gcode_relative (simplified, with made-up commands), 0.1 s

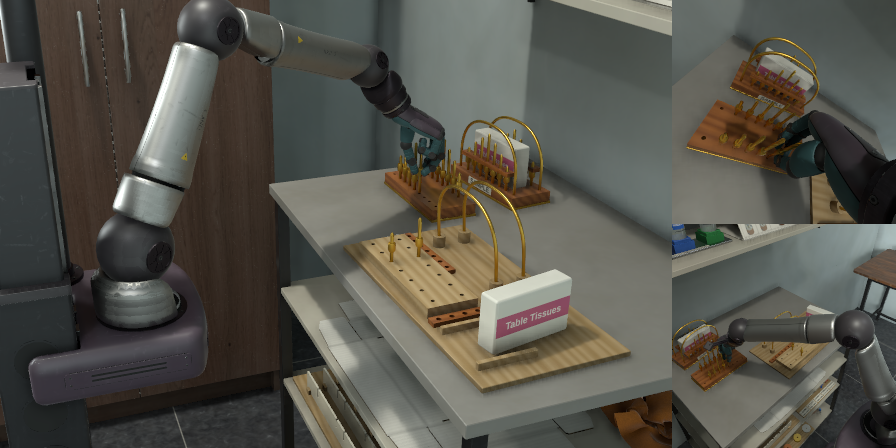R 632 224 80, -1 3 -100, 98 -18 -1, 4, tips 15 37 125, 24 58 126, 6 54 125, -10 43 56, -22 41 51. Base. Camera -50 -1225 668, 30 86 -41, 94 -33 0

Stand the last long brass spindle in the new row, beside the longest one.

G91 G1 X0.0 Y0.0 Z0.0 A0.0 B0.0 C0.0 S0.0
